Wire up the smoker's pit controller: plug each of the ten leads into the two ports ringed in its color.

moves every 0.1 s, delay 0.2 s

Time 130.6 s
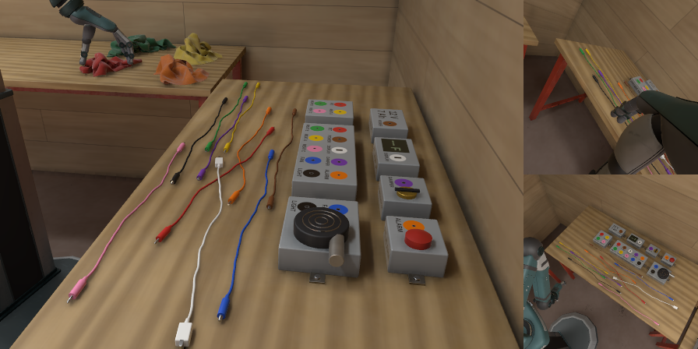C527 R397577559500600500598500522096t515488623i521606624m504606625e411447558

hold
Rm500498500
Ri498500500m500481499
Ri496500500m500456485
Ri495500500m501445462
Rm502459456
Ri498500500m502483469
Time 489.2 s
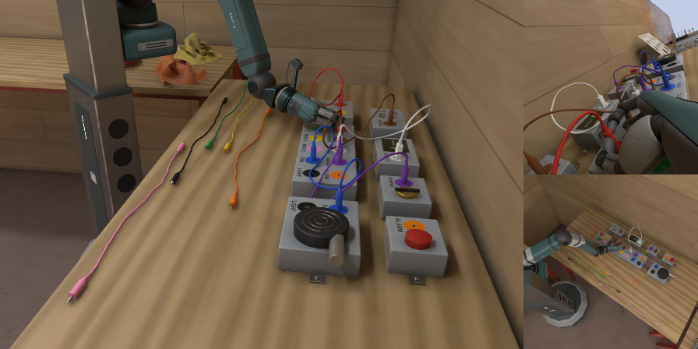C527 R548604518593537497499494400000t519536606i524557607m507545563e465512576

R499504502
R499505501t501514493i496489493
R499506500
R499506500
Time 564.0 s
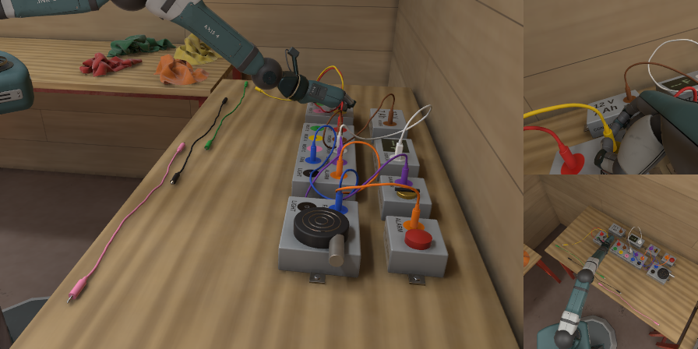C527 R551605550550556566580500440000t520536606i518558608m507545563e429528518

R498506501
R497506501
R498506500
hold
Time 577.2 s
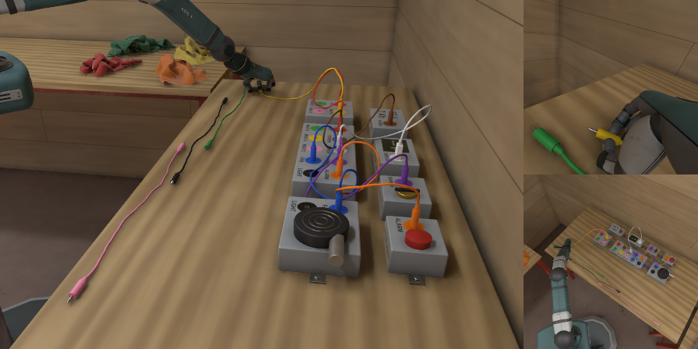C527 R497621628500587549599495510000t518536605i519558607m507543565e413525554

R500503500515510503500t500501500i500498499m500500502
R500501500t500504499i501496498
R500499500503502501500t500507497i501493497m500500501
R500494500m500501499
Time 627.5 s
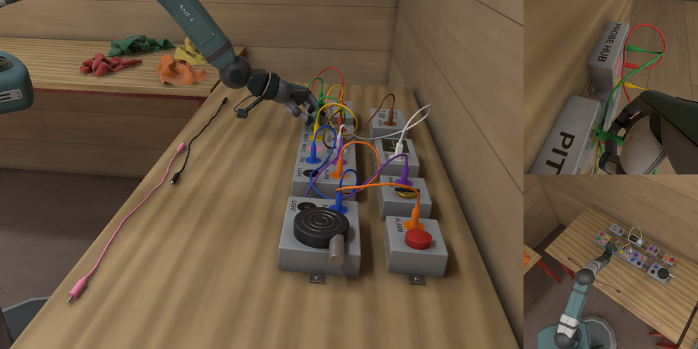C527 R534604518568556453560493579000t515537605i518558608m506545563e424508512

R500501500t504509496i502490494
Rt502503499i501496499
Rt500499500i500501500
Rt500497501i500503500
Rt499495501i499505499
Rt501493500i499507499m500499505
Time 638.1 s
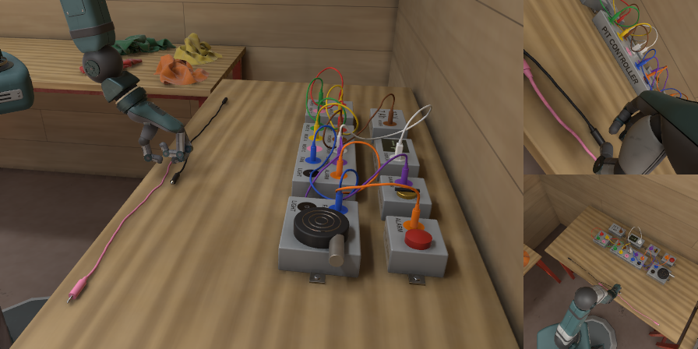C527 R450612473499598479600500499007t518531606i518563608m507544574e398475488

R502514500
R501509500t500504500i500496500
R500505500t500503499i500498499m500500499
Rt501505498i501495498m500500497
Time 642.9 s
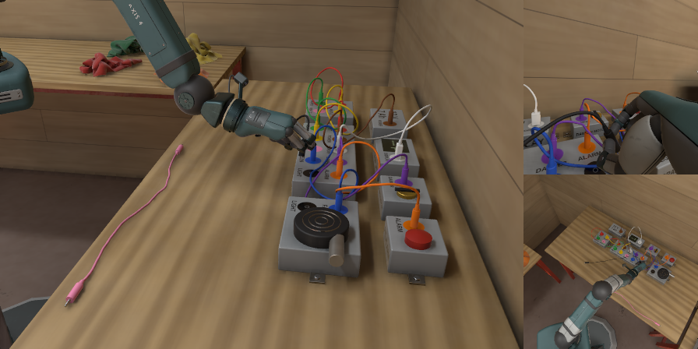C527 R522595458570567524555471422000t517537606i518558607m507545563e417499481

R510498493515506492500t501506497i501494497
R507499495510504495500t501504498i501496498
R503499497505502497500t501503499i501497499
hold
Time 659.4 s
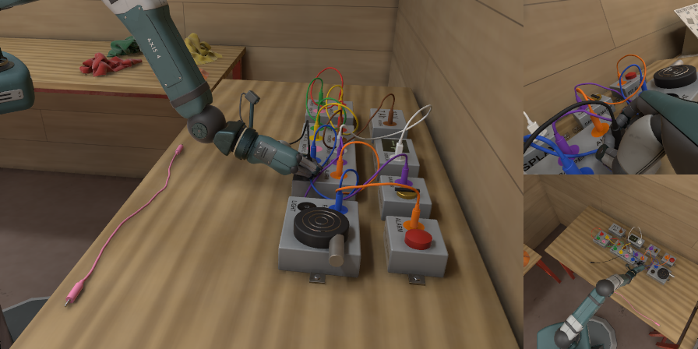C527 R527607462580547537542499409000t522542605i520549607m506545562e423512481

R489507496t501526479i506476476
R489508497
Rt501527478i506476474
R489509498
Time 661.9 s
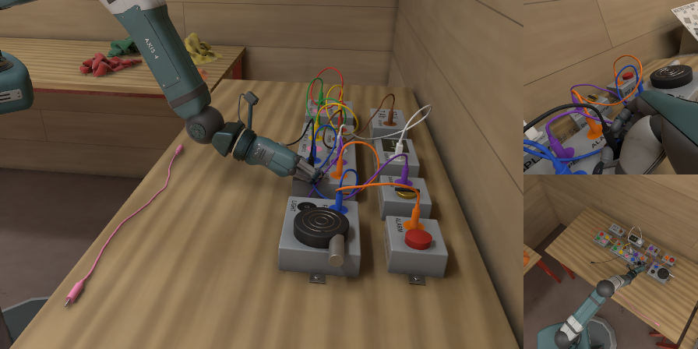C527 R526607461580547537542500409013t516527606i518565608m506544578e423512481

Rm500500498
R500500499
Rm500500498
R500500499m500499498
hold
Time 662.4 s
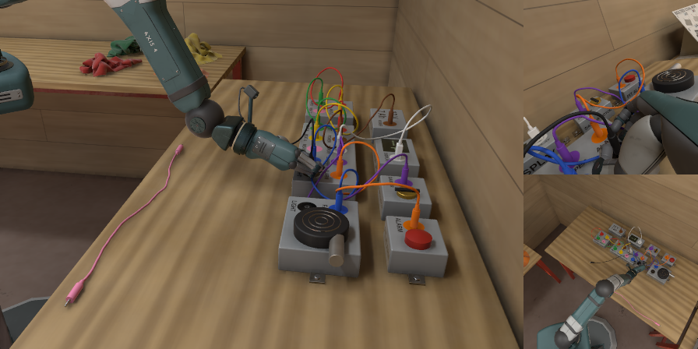C527 R526604461580547537542500409010t518529607i518565608m506544576e422510481

R498497499m500500499
R494493498500501500500
R489485496
R485477494500502500500
R477473495500502500500t500498500i500502500
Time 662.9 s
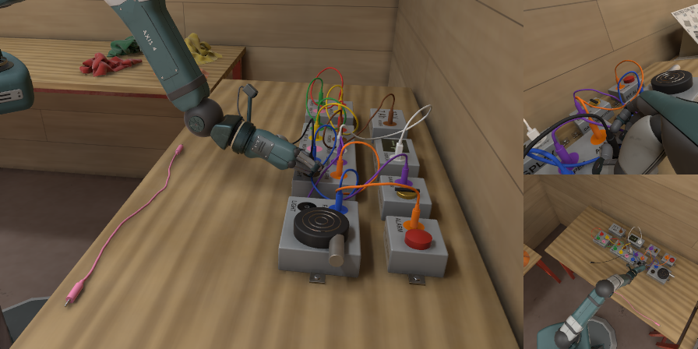C527 R525603461580547536541500409010t518529607i518565608m506544574e422508481

R466473500500502500500
R455475506
R445480512500501500500
R441486519498499502500
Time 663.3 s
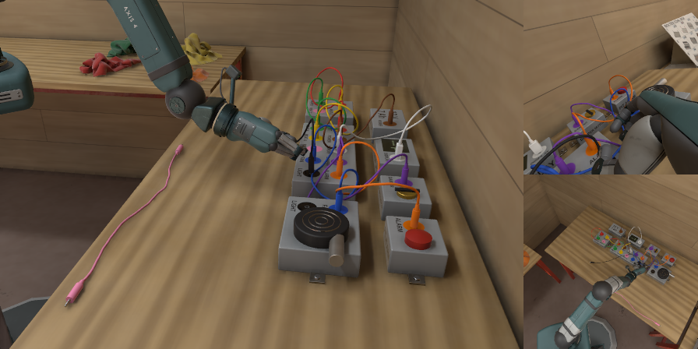C527 R515592459581547534539500408012t518528607i518566608m506544574e415496481

R442491524495497506500
R451496529491492511500
R465502532487488516500
R475507534485484519500
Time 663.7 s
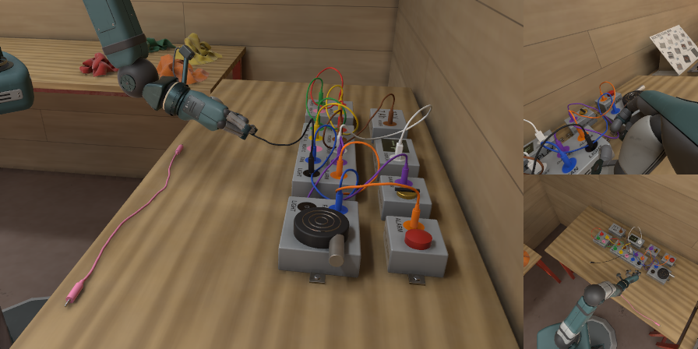C527 R491586465579551533540498408013t518527607i518567608m506544574e403481484

R478508534484482520500
R478508535484480519500
R478508535485479517500
R478508535486479516500
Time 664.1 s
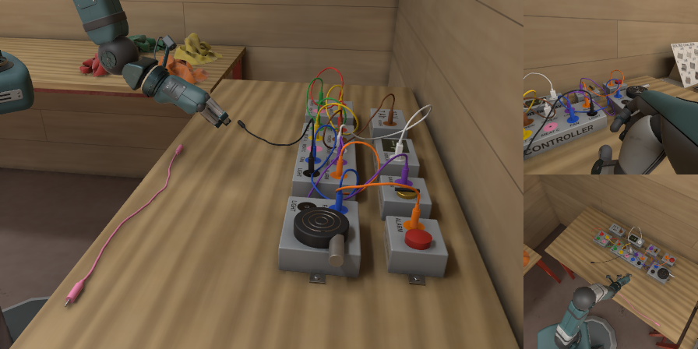C527 R477588478556575534559492420013t518527607i518567608m506544574e395473490

R479507534488479515500
R480507531489481513500
R483506527491483510500
R487505522493486508500
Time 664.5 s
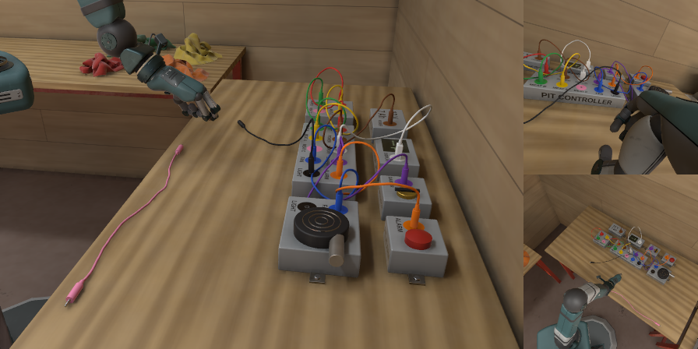C527 R467592491527592529582494443013t518527607i518567608m506544574e389468496

R490504517495489506500
R494503511497493504500
R497501506499497502500
R500500502500499501500
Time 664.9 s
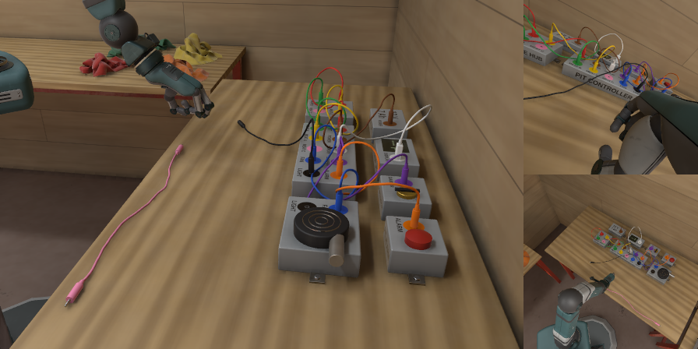C527 R460595500510597522592499462013t518527607i518567608m506544574e386467499

hold
hold
hold
B501500500
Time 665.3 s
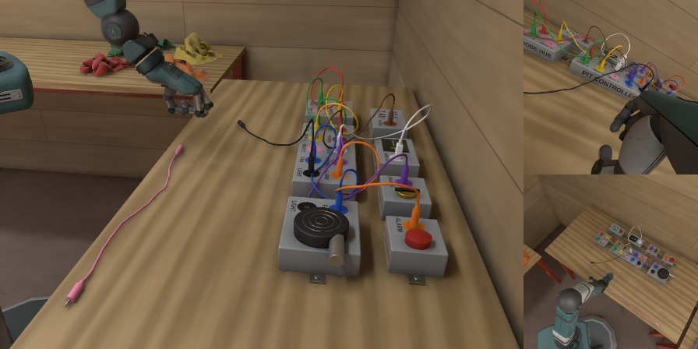C527 R459595501507598521594500465013t518527607i518567608m506544574e386466500

B509500500
R500500500 B523500500
B539500500
B550500499
B556500499
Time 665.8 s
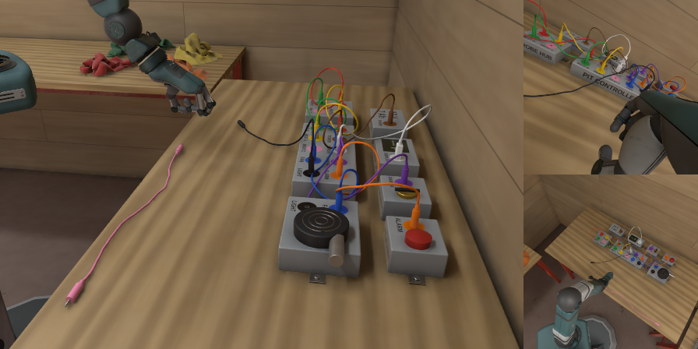C527 R462595503508597521594500465013t518527607i518567608m506544574e389466503

B557500499
B551500500
B541500500
B527500500
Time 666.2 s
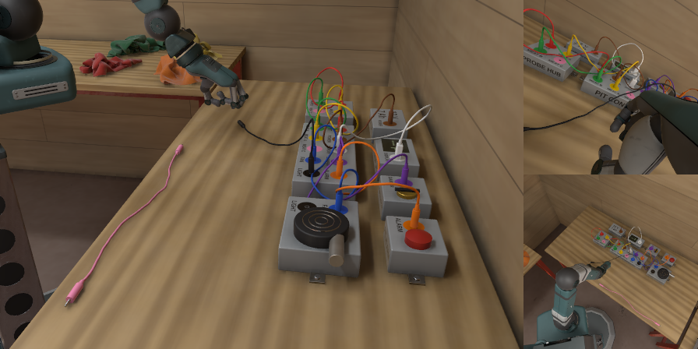C527 R480595518508597521594500465013t518527607i518567608m506544574e407466516

hold
hold
hold
hold
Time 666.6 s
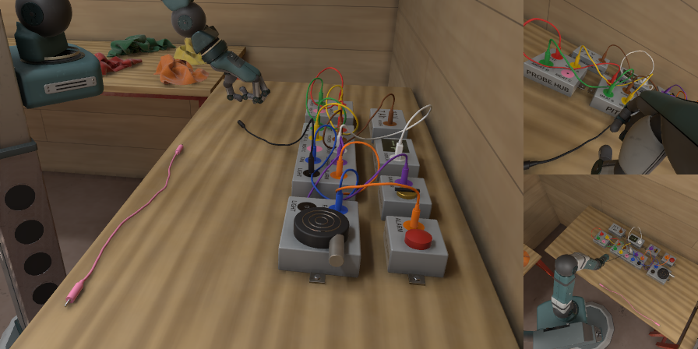C527 R490595525507598521594500465013t518527607i518567608m506544574e417466524

hold
hold
hold
hold
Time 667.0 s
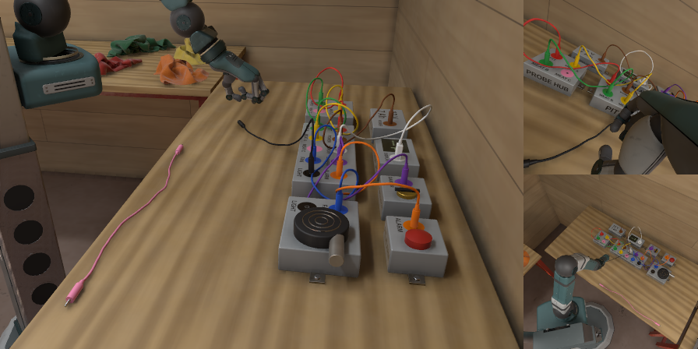C527 R489595525508598521594500465013t518527607i518567608m506544574e417466524

R500501502t500501500i500499500
R499503509499497500500t500504499i500497499
R498506518499494500500t501513495i502488495m500500498
R496510529498490501500t500505498i500495498m500500499
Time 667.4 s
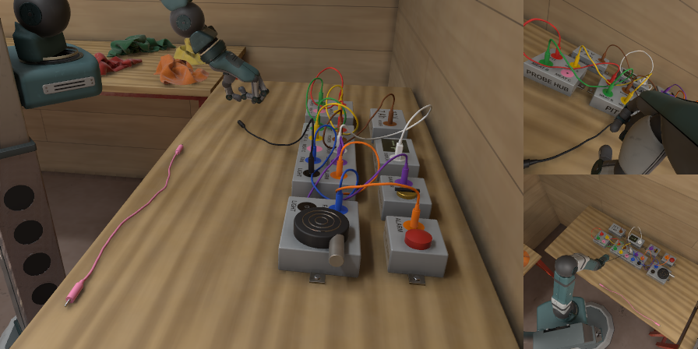C527 R489595525508597521594500465013t518527607i518567608m506544574e417466524

R495514537497487501500t501513494i502488494m500500498
R494516546497484501500t500497501i500500501m500500501
R494518551497482500500t500494503i499505503m500500502
R494517549497484500500m500500502
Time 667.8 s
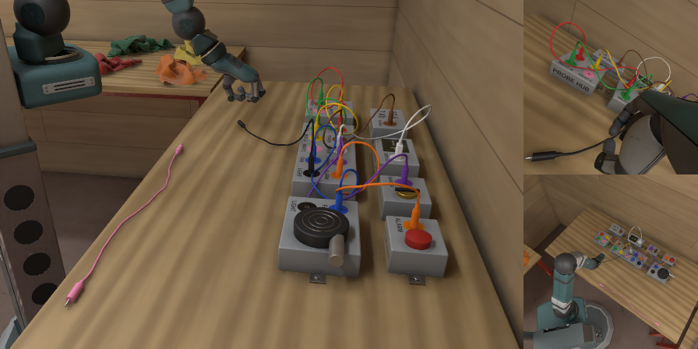C527 R488599536504598519597500478000t518537603i519558604m506544573e420468528

R495514542498487500500
R496510532499490500500
R497507523499493500500
R498504513500496500500
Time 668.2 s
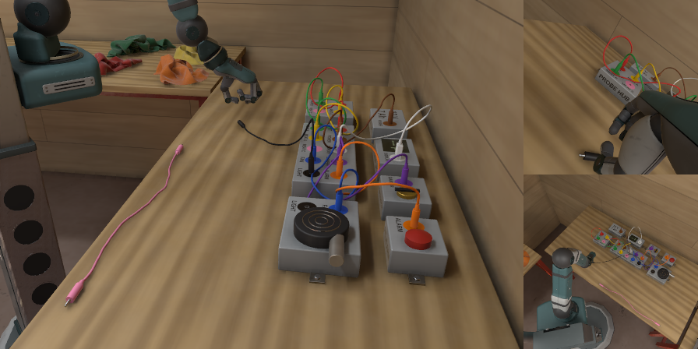C527 R485606554500599515600500500006t518532606i518562607m506544574e425472536

R499501506
hold
hold
R498500494496496499500
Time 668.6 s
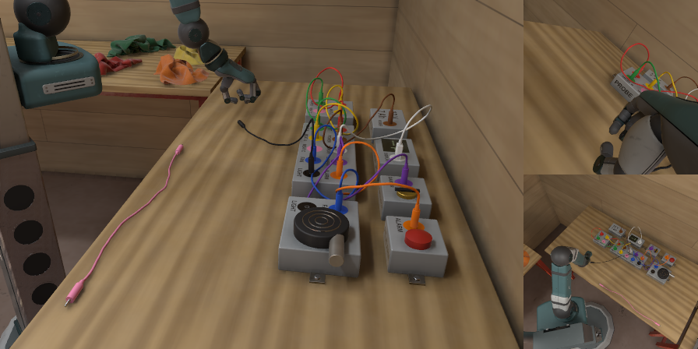C527 R484608560499599514600500507007t518531606i518563607m506544574e427474540

R495500487492492499500
R492499480488488498500
R490499475486486497500
R491500477488488498500
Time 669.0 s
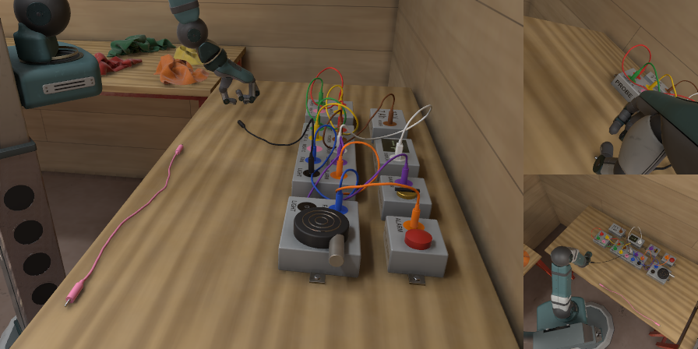C527 R483608558499600508599500513007t518531606i518563607m506544574e426473539

R493500482491492499500
R497500490495495499500
hold
R499500498
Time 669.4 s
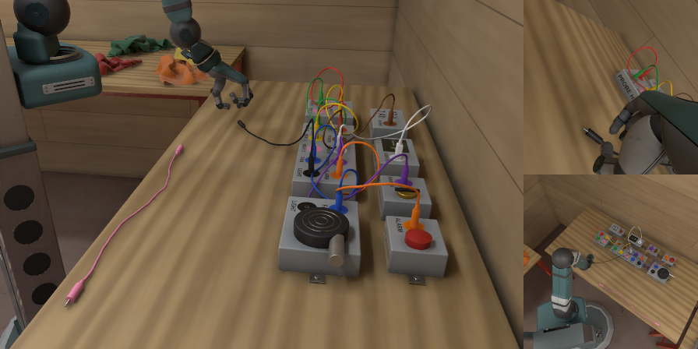C527 R480608548503600492596500529007t518531606i518563607m506544574e425472536

R500500499
hold
hold
R505505501501501501500
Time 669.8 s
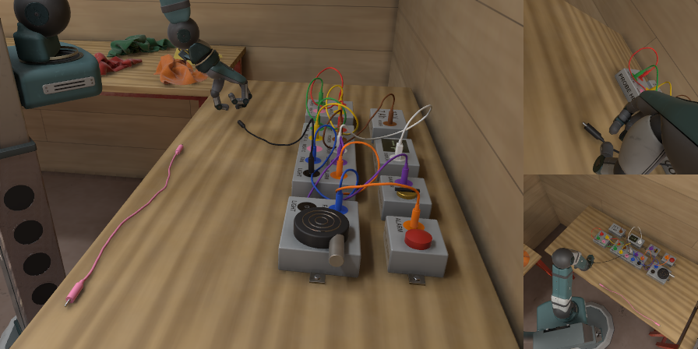C527 R480608547503599490595500531007t518531606i518563607m506544574e424472535

R509511503502502501500
R513518505502502501500
R515521505502502500500
R511522504502502500500
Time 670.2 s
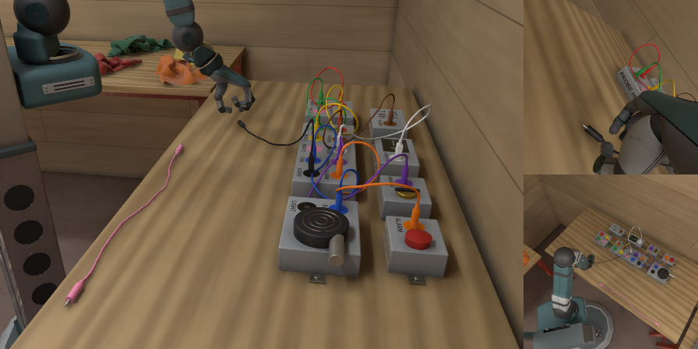C527 R482611548502600491596501529007t518531606i518563607m506544574e427474536

R505519502
R501514501
R500509500t499504500i500496500
R500505500t500502500i500498500m500500499
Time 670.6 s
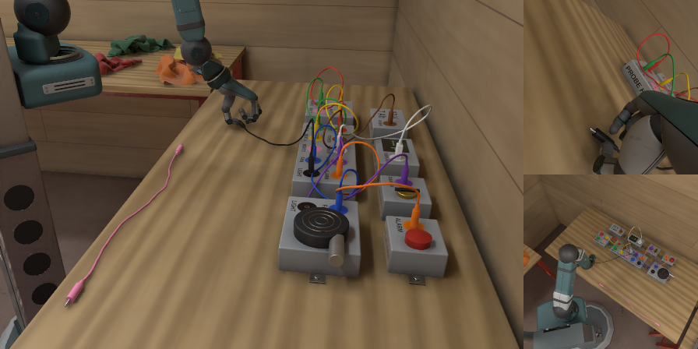C527 R486620549501600493596501527007t518531606i518563607m506544574e436481537

Rt500503500i500497500m500499500
Rt500501499
Rt501504498i501495499m500500497
Rt501507496i501493497m500500497
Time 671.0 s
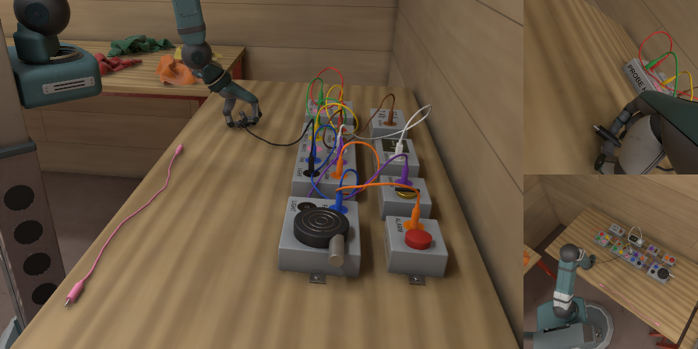C527 R486621550502600493596500527003t518534606i518560607m506543574e437483538

R498501499500501500500m500500497
R499501499504505499500t500507498i501494498m500500497
R499501499508510498500m500500497
R499501499511515497500m500500497
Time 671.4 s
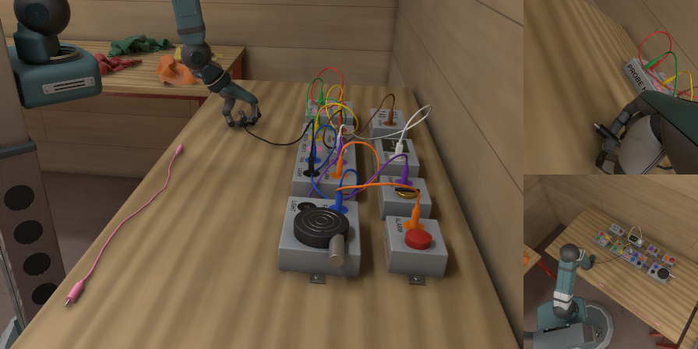C527 R486621550502600494597499526000t518536604i519558606m506543571e437483538

R499501499515518497500m500500497
R499501499517520496500t501504498i501495498m500500497
R499502499519520495500t501502499i501496498m500500497
R499502499520520495500t501501500i500497499m500501498
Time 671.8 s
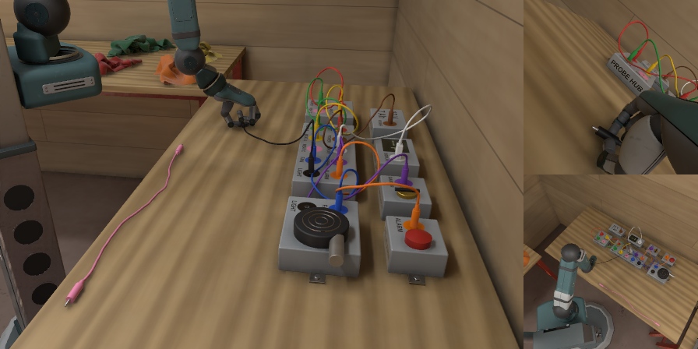C527 R486621550507599512600492503000t517537605i518558607m506543567e439484537

R499502499521520496500t501500501i500498499
R499503499521520495500m500501501
R499503499522519495500t501500501i500498499m500500502
R499503500521517495500m500500502
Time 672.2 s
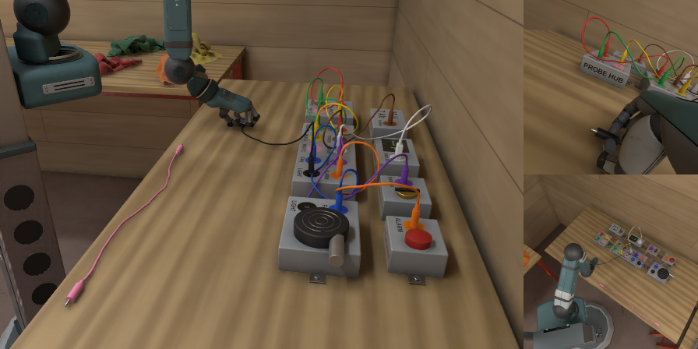C527 R486621551520591535595490471000t517536605i518559607m506544564e442488537

R499503500520515496500i501497499
R499503500518513496500t500501500i501496498
R500502499514510497500t500502500m500500499
R500500499508506498500t500506498i501493497
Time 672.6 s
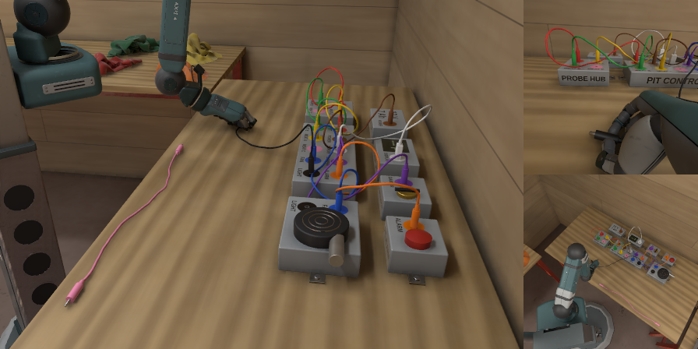C527 R486621551536576554585496448000t518536605i519559607m506544566e447495537

R500498499t500507497i501493496m500501498
R500494500t501506497i501494497m500501498
R500489500500500500500t501504499i501496499m500501498
R500484500t500503499i500497499
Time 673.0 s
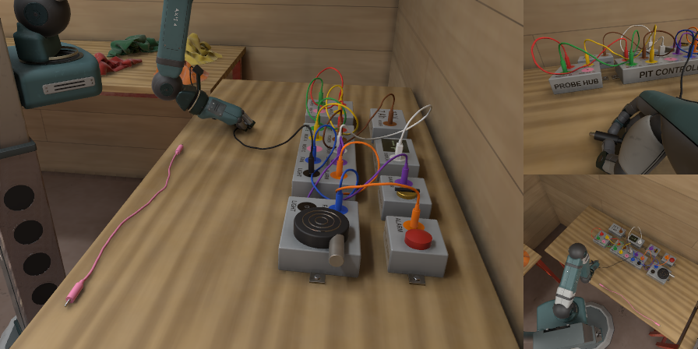C527 R486620551542570558581500442000t518536606i519558607m506545565e449498537

R500481500t500503499i500497499
R500487500
R500495500
hold
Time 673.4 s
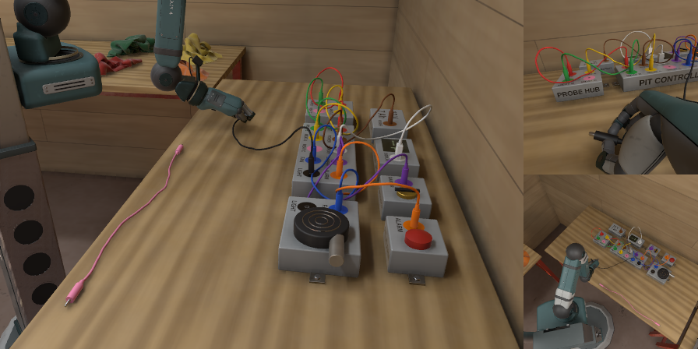C527 R486613551542570558581500442001t518536606i518558607m506545563e445492536

hold
R501490496498500499500
R502479490496500499500
R503467483494500499500
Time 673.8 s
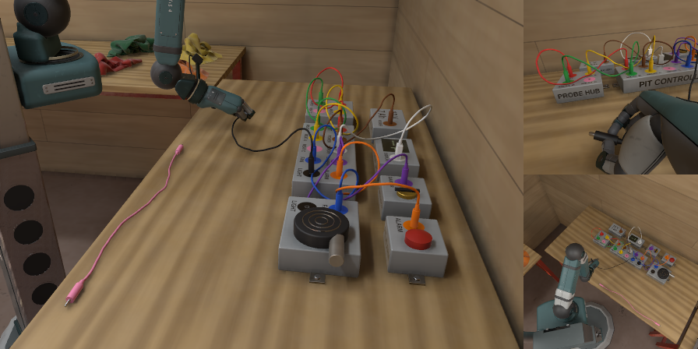C527 R486613551542570558581500442001t518536606i518558607m506545563e444491536

R505462476491500499500
R509466462485500498500
R512475449480500498500
R514484441476499499500
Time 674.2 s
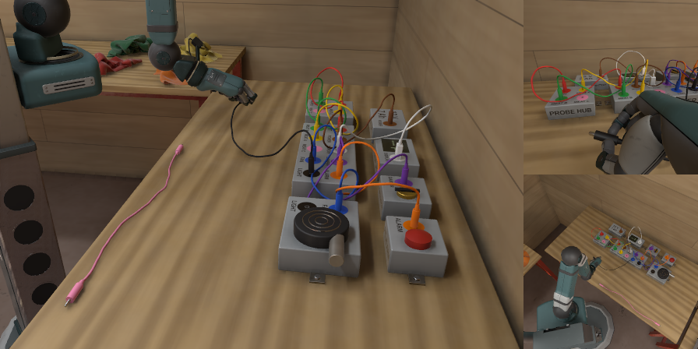C527 R488599543543575550581492442001t518536606i518558607m506545563e434478531

R514490438475499500500t501504498i501496498
R514493437474498501500t501505497i501495497
R515493436473497502500t501506497i501494497
R515493437473497503500t500507497i501493496
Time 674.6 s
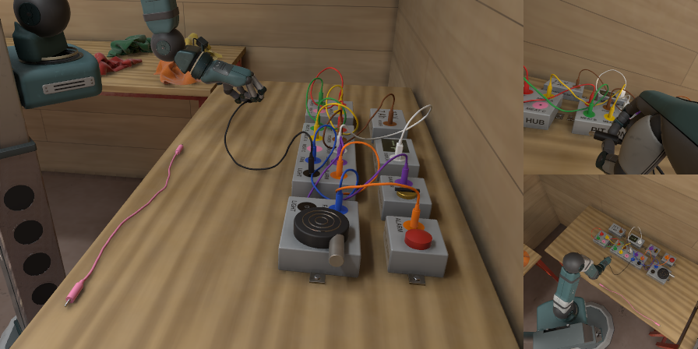C527 R494593517544587523582472450001t518536606i519558607m506545563e425472521

R515494436474496504500t500508496
R516494437473496506500
R516494437473495507500
R516494437473494508500i501493496
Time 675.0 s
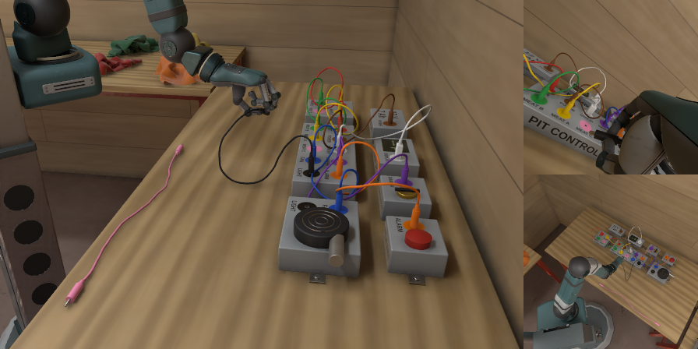C527 R501591490539592490586460468000t518536606i519557607m506545563e424472512

R517495437473494509500
R518496438473493510500
R518496438473493510500
R518497438473493511500
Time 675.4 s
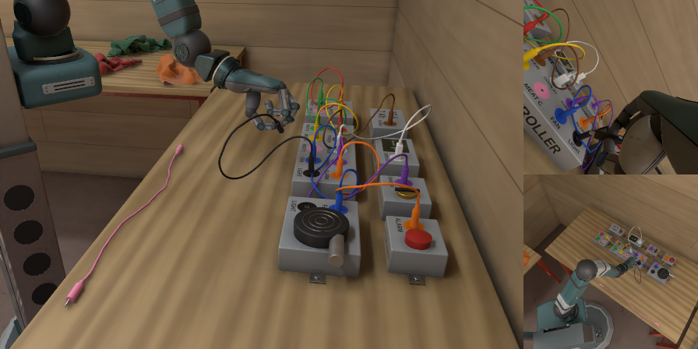C527 R509588463530586458593463492000t518536606i518557607m506545563e425475504

R518500440473492512500
R516507448477493511500
R513515459482495509500
R508519472487496506500
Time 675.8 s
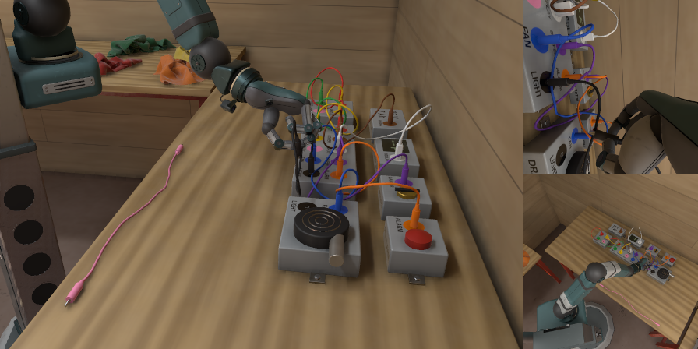C527 R516587437524568431597480513000t518536606i519557607m506545563e429483495

R505519485492498503500
R502512494497499501500t501507497i501494497
Rt501504499i501496499
Rt501503499i501497499
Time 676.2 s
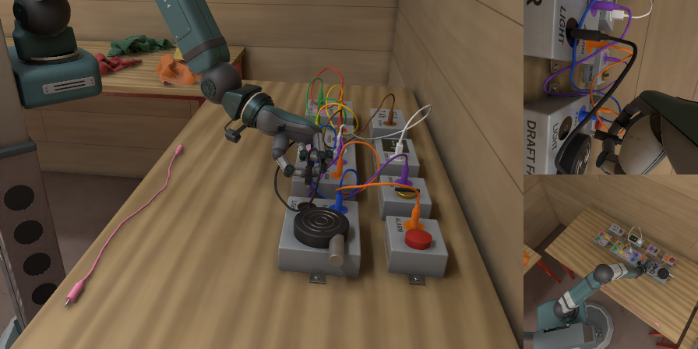C527 R520594426522558422597490520000t518536606i519557607m506545563e435492489

hold
hold
hold
hold
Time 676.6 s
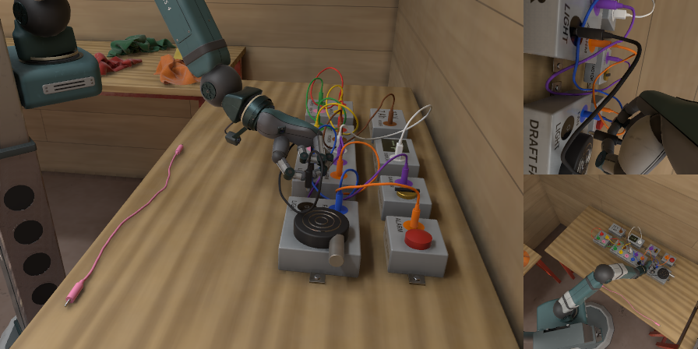C527 R520594426522558422597490520001t518536606i519558608m506545563e435493488

R499506501497499500500
R499511501495498501500
R500514501495498501500
R500513500496498500500
R500511500
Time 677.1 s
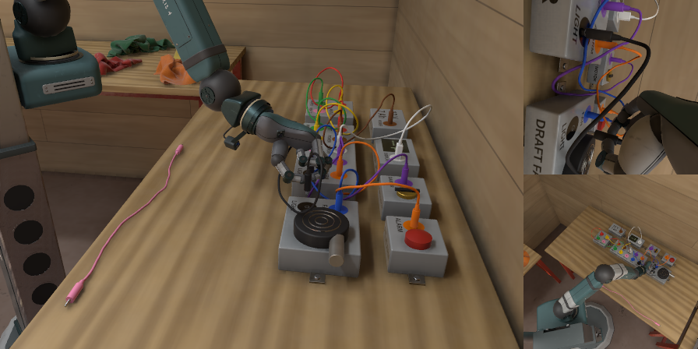C527 R519596426523556420597492522001t518536606i519558608m506545563e436495488

R500507500
R500505500
R500504500
R500504500
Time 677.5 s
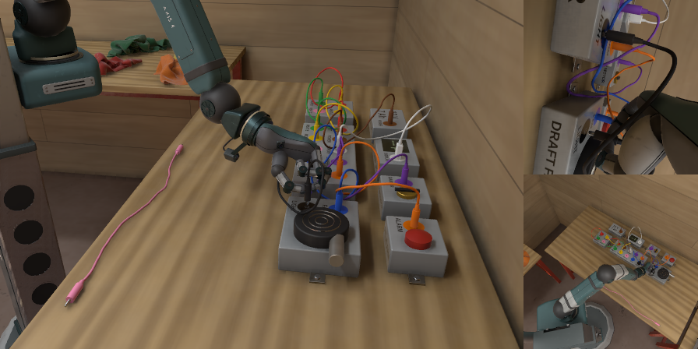C527 R519601426524553419597492524001t518536606i519558608m506545563e438498487

R500503500
R500503500t500504498i500496498
R500502500t500505498i500495498
Rt501506497
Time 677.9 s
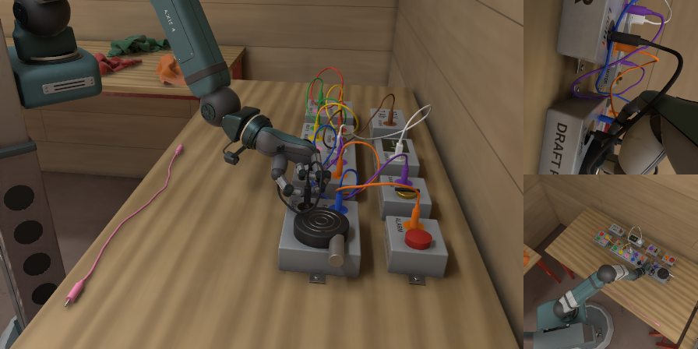C527 R519602426524553419597492524001t518536606i519558608m506545563e439499486

Rt501507497i501494497
Rt501509496i501492496
R500503500t502513493i503488493
R499505500t502514493i503487493
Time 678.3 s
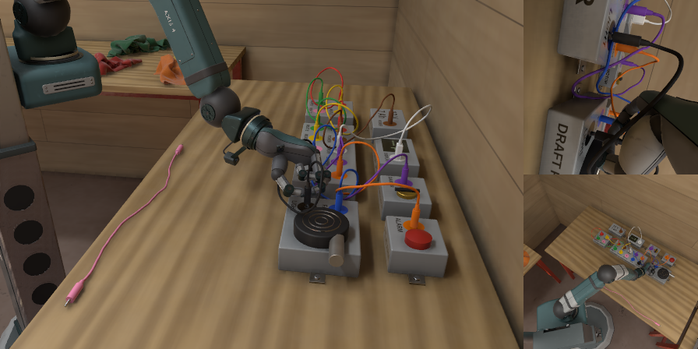C527 R519602426524553419597492524000t517536606i518558608m506545563e439500486

R499507500
R498507500t503513493
R498506500i503487492
hold
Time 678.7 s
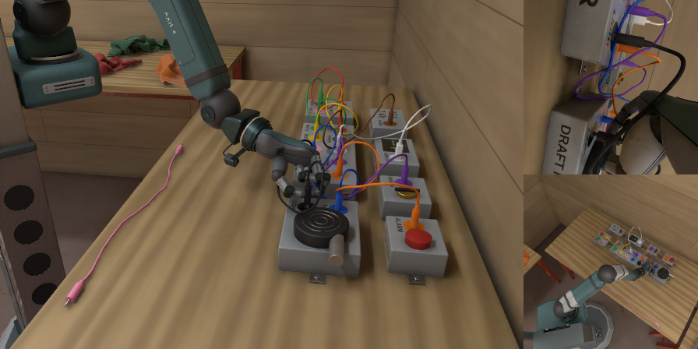C527 R519603426524553419597492524000t516537606i518558608m506545563e439500486

R499506499
R500506498
R500506499
R499506500
